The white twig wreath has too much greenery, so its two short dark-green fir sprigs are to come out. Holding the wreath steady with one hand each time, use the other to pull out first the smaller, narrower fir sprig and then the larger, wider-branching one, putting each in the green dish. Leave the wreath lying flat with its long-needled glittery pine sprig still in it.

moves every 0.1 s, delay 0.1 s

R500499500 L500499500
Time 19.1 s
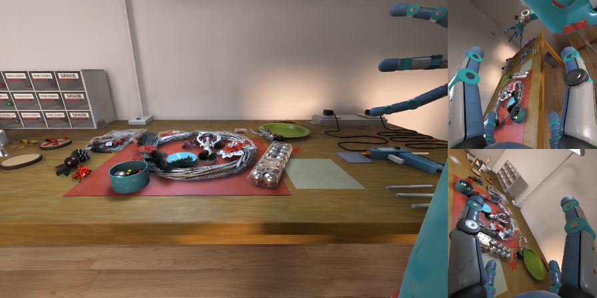C523 R564498332420507559559499581126t500427623i572500623m500572623r428500623e612526235 L426500269593511536536502407126t500573623i573500623m500427623r427500623e398526188

Lt500493503i496500502m500504502r504500502
Lt500469509i483500506m500517506r517500506
Lt500442506i464500509m500536509r536500509
Lt500423491i455500506m500545506r545500506
Lt500434480i459500502m500541502r541500502
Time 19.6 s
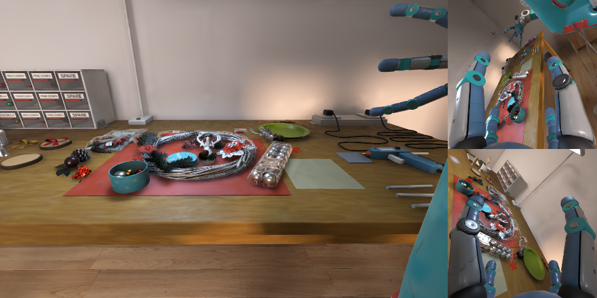C523 R564498332420507559559499581126t500427623i572500623m500572623r428500623e612526235 L426500269593511536536502407070t500532632i552500630m500448630r448500630e398526188

hold
hold
Lt500494495
Rt500501500i499500500m500499500r501500500 Lt500496497m500503499
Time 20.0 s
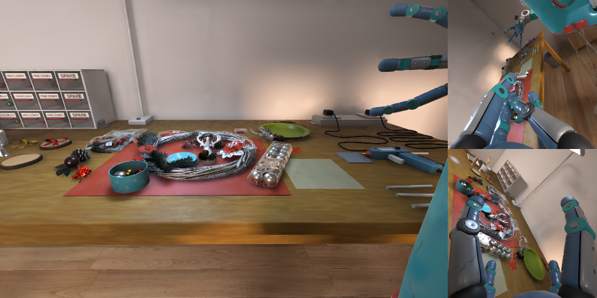C523 R564498332420507559559499581126t500427623i572500623m500572623r428500623e612526235 L426500269593511536536502407000t500482615i519500631m500477632r481500631e398526188

R498499507501498499500t500509500i491500500m500491500r509500500 L505498504501500501500t500495496m500504499
R493499519501496496500t500512500i488500500m500488500r512500500 L511498510502499502500m500503500
R486499530502493493500t500511500i489500500m500489500r511500500 L517498517504498504500t500495496m500506499
R478497534503490491500t500508499i490500499m500490499r510500499 L521498522506497506500t500495496
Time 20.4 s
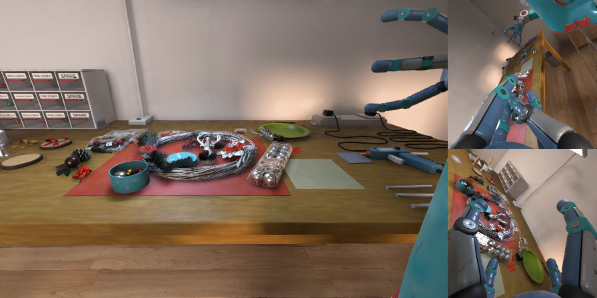C523 R562498338417510556555495583112t500437624i562500624m500562624r438500624e618525247 L429500272592512537537505407000t500481615i518500631m500475632r482500631e399526191

R472496532503488489500t500506500i489500500m500489500r511500500 L524497524508497507500m500507499
R470495527503488488500t500505500i489500500m500489500r511500500 L525497524509496509500t500495495m500504499
R470495522504488488500t500505500i488500500m500488500r512500500e513479556 L525497523510496509500m500504499
R471495519504488488500t500507500i489500500m500489500r511500500 L524497522510496509500t500496496m500505499
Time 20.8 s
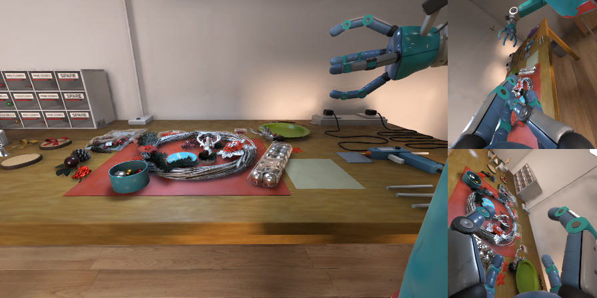C523 R551497349412520543540485590094t500444623i552500623m500552623r448500623e624521268 L438499281589517542540518410000t500481614i518500631m500475632r482500631e401526196

R471495516504487488500t500508500i496500500m500496500r504500500 L522498521509496509500t500495495m500502499
R471495514504487489500t500509500i495500500m500495500r505500500 L521499520509496509500
R471494512504488489500t500508500 L521498519510495509500
R471495510503488488500t500501500i493500499m500493499r507500499 L521498519510495509500m500503499
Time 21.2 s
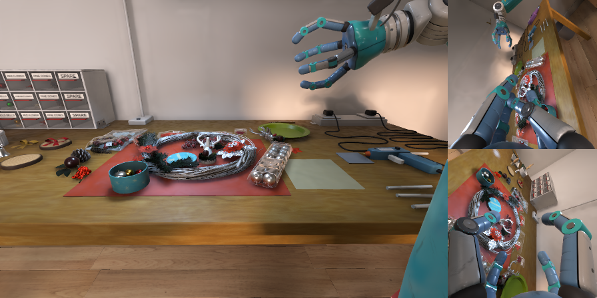C523 R536496357410535525516473595074t500455623i542500623m500542623r458500623e625509296 L449499292583523551541538417000t500480613i518500631m500475631r482500631e405526204

R471495509503488488500t500513498i475500494m500475494r525500494 L520499518509496509500t500495495m500504499
R471495508504487488500t500505499i493500499m500493499r507500499 L520499518509496509500
R470494507504487489500t500517496i484500495m500484495r516500495e485463540 L520498518510496509500t500495495
R470494506504487489500t500497501i513500503m500513503r487500503e484461536 L520498518510496509500t500497497
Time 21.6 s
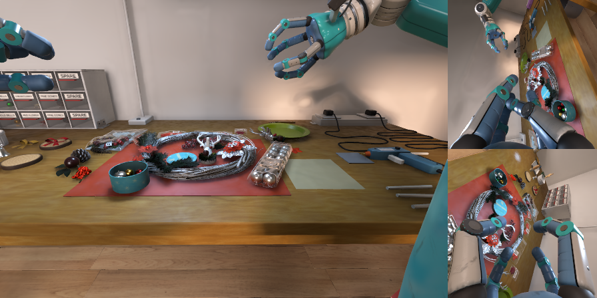C523 R525495360413549512495468594050t500464622i527500621m500527621r473500621e621499311 L457499299577526559540553425000t500479612i518500631m500475631r482500631e407525208

R470495505504487488500 L520499519509496509500
R469495504504487488500i514500503m500514503r486500503 L521499519509496509500t500498498
R473495502503489490500 L519500517508496508500
R479496501502492493500 L515499513507497506500e511501510
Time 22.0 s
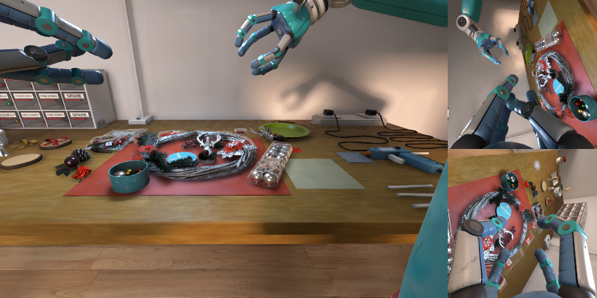C523 R510494362424565497468466588064t500461623i538500623m500538623r462500623e610476328 L467499309569526568535570438000t500479612i518500631m500475631r482500631e412523215

R482497500502493494500t500499500 L513499511506498505500e511502508
R483497500502494494500e480482514 L512500511505498505500
R482497500502493494500e476501518 L513499512505497505500
R480497499502492493500e471517522 L515499514505497505500
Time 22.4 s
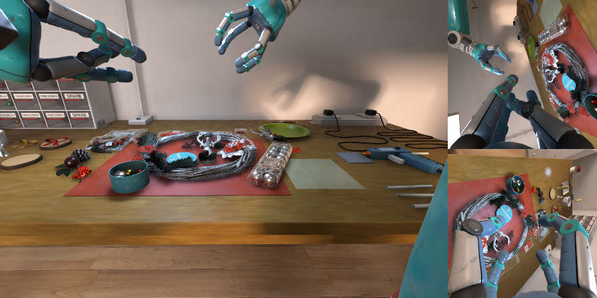C523 R502493362431572491455467583066t500460623i540500623m500540623r460500623e601469335 L472499314564526572531578445000t500479612i518500631m500475631r482500631e416524219

R477497499503492493500e465521523 L517500515506498505500
R472496497503491492500e457518524 L519500518507497506500e509493513
R465496494503489490500 L524500523507496507500e506485518
R460496490504488489500 L527500527506497507500e507479522
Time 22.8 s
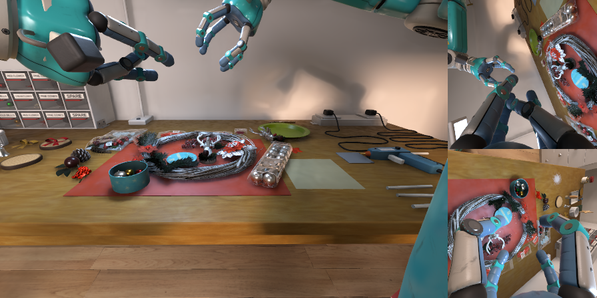C523 R492493362442580485441470575066t500460623i540500623m500540623r460500623e582477345 L480500322559524577526585454000t500479612i518500631m500475631r482500631e420520226

R459497486504489489500 L527501528505498505500e512480523
R465497483503491491500 L525500526e512479522
R474498483502493494500e467494505 L522500524e514481520
R485499488502496497500 L518500520
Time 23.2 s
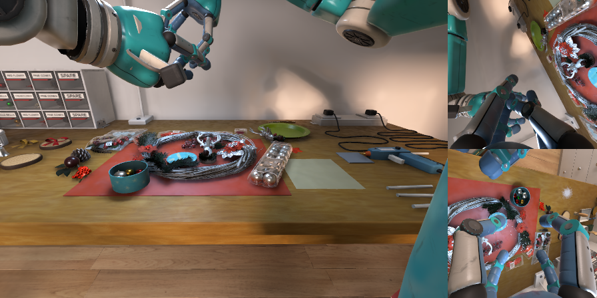C523 R476493356457588481426477563066t500460623i540500623m500540623r460500623e561475350 L491501335555523580522589460000t500479612i518500631m500475631r482500631e425511235

L514500515
L509499509e506490508
hold
L500499500
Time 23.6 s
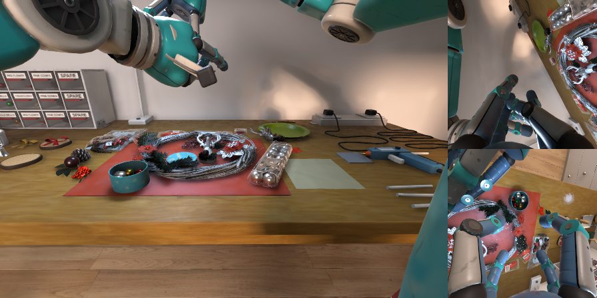C523 R474493354459589481424478561066t500460623i540500623m500540623r460500623e559475350 L495501340555523580522589460000t500479612i518500631m500475631r482500631e429508239

hold
hold
hold
R501498499
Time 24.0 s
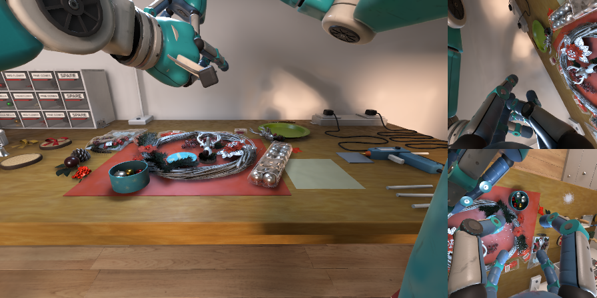C523 R474493354459589481424478561066t500460623i540500623m500540623r460500623e560475350 L495501341555523580522589460000t500479612i518500631m500475631r482500631e429507239

R501497499 L501497499
hold
hold
L501498499
